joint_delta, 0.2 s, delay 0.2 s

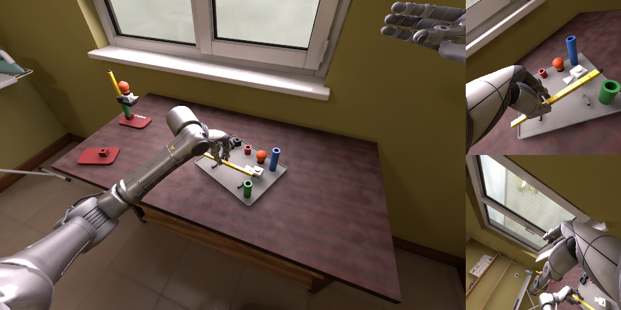R joints 23 68 8 115 -73 35 -105, 536 -239 541, 12 99 8, 99 -12 -2, 104, tips 9 -10 133, 25 112 135, 7 113 135, -11 113 131. L joints 35 29 -33 111 40 -82 27, 632 93 83, -10 -11 -99, -87 50 4, 7, tips 16 -38 135, 26 -61 136, 6 -61 135, -11 -45 62. Torso joints 722. Base. Camera 135 6 622, 69 7 -72, 9 -100 0

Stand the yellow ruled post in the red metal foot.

L439529606540543477604493t501487496i499506497m500506498r500498498 B500500500
